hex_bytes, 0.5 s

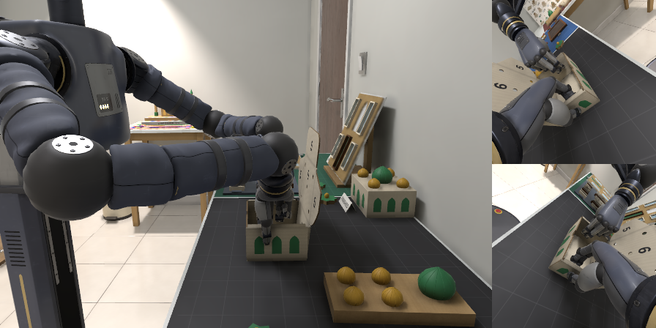R 36 325 679, 1 100 -2, 2 2 100, 7, tips 16 38 122, 23 59 123, 7 60 123, -11 43 56, -22 42 51. L 43 335 839, 3 100 -3, 7 3 100, 3, tips 16 -38 123, 23 -57 123, 7 -56 122, -10 -44 55, -22 -41 51. Base. Camera 378, 0 24 97, 100 2 0

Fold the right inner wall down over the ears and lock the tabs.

8018008139508097F8FED800800800800800800800800800800800800800800800800800800800800800FFF800800800800800800800800800800800800800800800800800800
